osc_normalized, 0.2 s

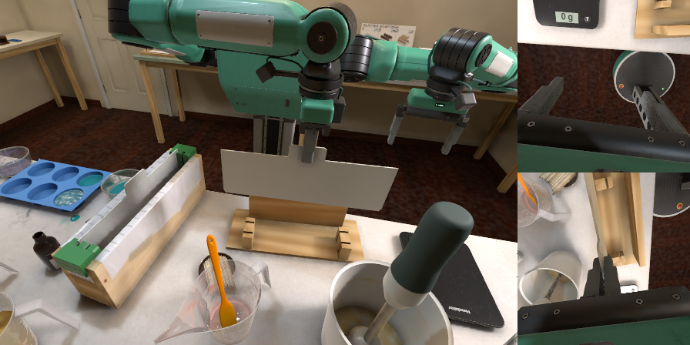R 538 163 299, 0 -1 -100, -100 -7 0, 3. L 348 419 252, 0 0 -100, -10 -99 0, 110. Base. Camera 971 159 582, -77 -16 -61, -22 97 2

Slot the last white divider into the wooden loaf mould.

[0.025, -0.271, 0.094, -0.009, 0.003, -0.328, 1.00, 0.000, 0.000, 0.000, 0.000, 0.000, 0.000, -1.00, 0.000, 0.000, 0.000]
